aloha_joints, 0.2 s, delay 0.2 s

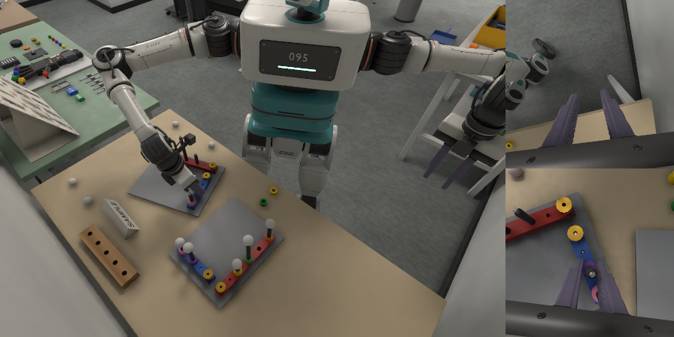R joints 76 64 -96 109 -84 77 -98, 347 -263 43, -24 19 -95, 63 78 0, 23. L joints 96 92 -80 126 -81 103 -2, 310 400 228, 0 0 -100, 60 80 0, 37. Torso joints 347. Base. Camera 837 20 804, -62 -13 -77, -20 98 0
[1.670, 1.601, -1.391, 2.194, -1.406, 1.798, -0.034, 0.29, 1.335, 1.114, -1.684, 1.907, -1.463, 1.337, -1.717, 0.18, 0.347, 0.000, 0.000, 0.000]

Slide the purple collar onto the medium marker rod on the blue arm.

[1.667, 1.601, -1.393, 2.195, -1.408, 1.795, -0.034, 0.29, 1.329, 1.114, -1.683, 1.906, -1.467, 1.334, -1.719, 0.27, 0.347, 0.000, 0.000, 0.000]
